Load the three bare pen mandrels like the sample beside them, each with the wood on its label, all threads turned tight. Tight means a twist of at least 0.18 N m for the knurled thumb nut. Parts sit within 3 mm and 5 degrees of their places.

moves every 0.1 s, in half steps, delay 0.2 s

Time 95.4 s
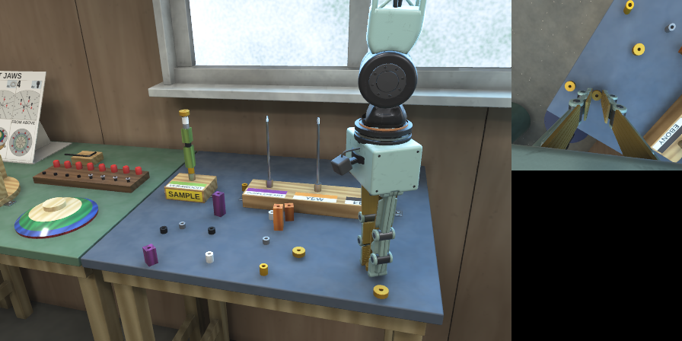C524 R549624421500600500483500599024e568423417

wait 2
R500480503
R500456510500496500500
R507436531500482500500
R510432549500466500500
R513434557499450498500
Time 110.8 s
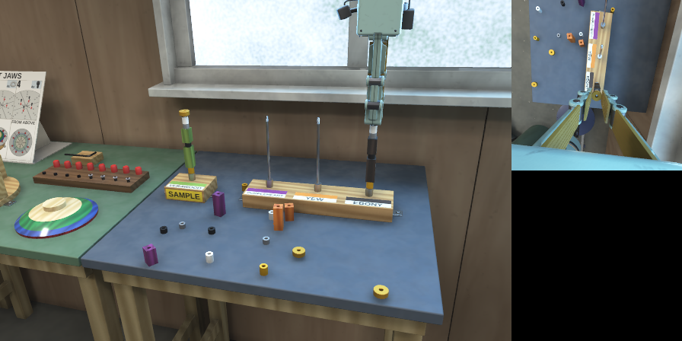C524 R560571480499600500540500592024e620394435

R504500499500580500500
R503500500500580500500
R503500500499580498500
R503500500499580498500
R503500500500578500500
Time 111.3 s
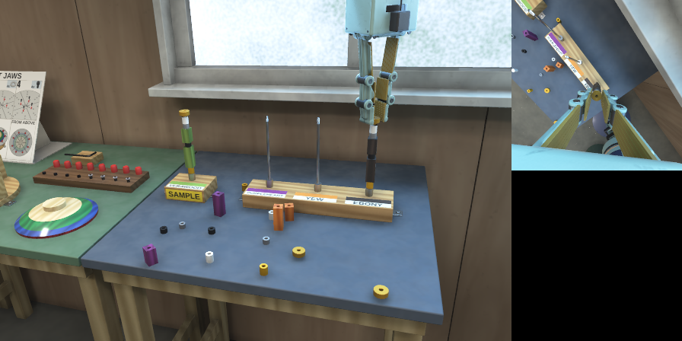C524 R560571480499600501592500540024e620395435

R503500500500580500500
R503500500500580500500
R503500500500580500500
R503500500500578500500
R503500500500578500500
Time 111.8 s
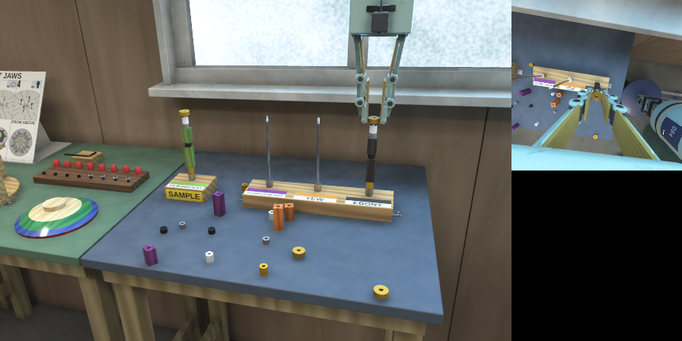C524 R560571480500600500594500465024e619395435

R503500500500580500500
R503500500500580500500
R503500500500580500500
R503500500500580500500
R503500500500580500500
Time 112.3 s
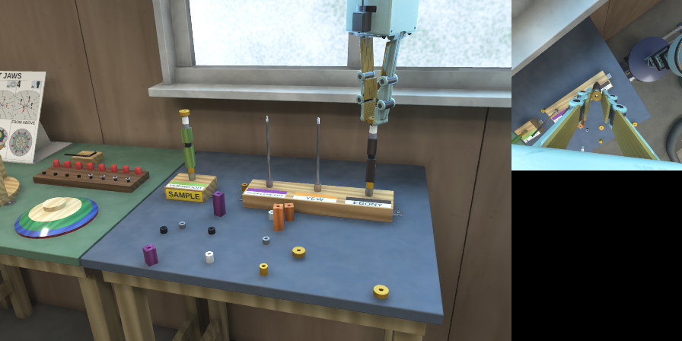C524 R561571480500600500545500410024e619395435

R503500500500578500500
R501500502500578500500
R501500502500568500510
R501500502500536500509
hold
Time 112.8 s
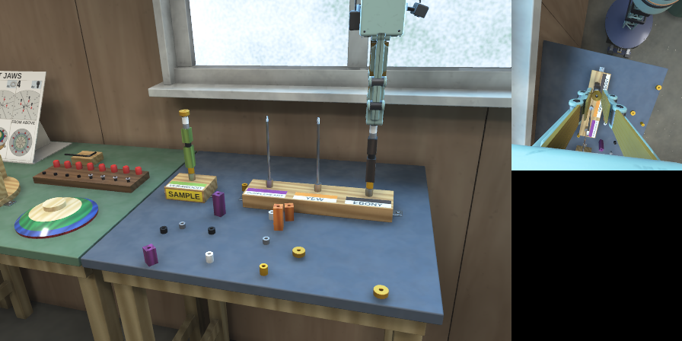C524 R561571480500600500472500404024e619395435

R501500502500502500500
hold
hold
R500500500500488500500
R500500500500456500500
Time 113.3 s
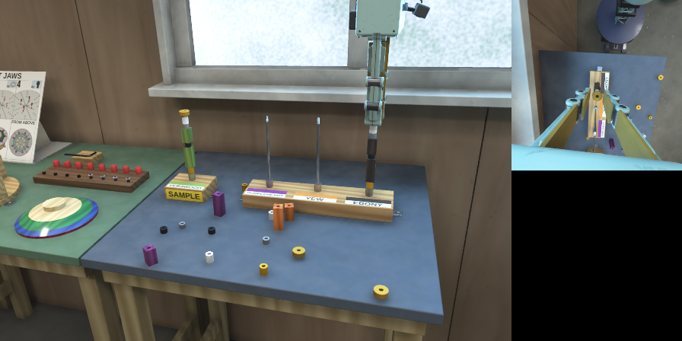C524 R561571480500600500463500407034e620395435

R500500500500430500500
R500500500500420500500
R500500500500420500500
R500500500500420500500
R500500500500420500500
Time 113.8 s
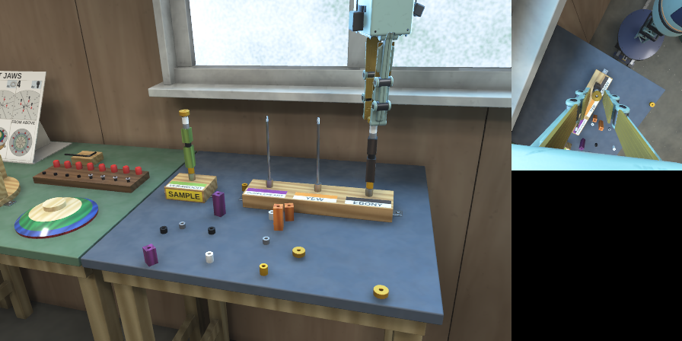C524 R561571480500600500516500401034e620395435

R500500500500420500500
R500500500500422500500
R500500500500422500500
R500500500502420499500
R500500500502420499500
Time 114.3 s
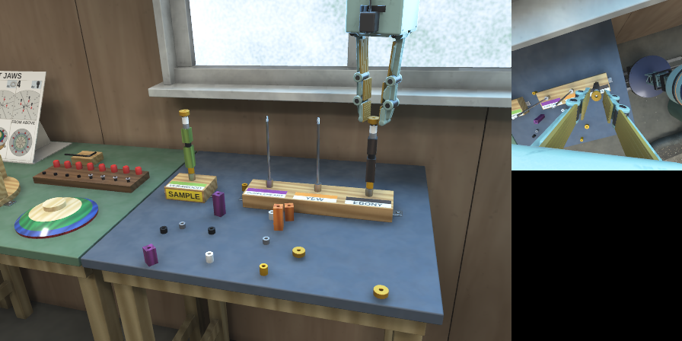C524 R561571480499600500580500440034e620395435

R500500500500420500500
R500500500500422500500
R500500500500422500500
R500500500500420500500
R500500500500420500500
